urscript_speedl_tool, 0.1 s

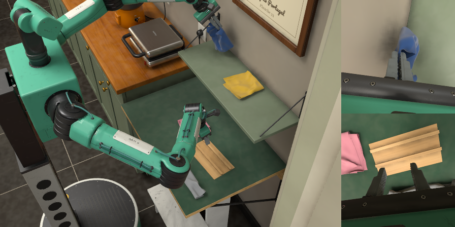R 84 1364 1136, 23 97 11, 45 0 -89, 47. L 168 1023 1522, 57 82 -1, -76 52 -39, 4. Base. Camera 1504, -4 72 69, 100 5 0

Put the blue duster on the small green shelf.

speedl(in_tool([0.000, 0.000, 0.000, 0.00, 0.00, 0.00]), a=5) # right
rq_move(145) # right
speedl(in_tool([-0.012, -0.002, 0.055, 0.00, 0.00, 0.00]), a=5) # left
rq_move(253) # left
set_base([0.000, 0.000, 0.00])
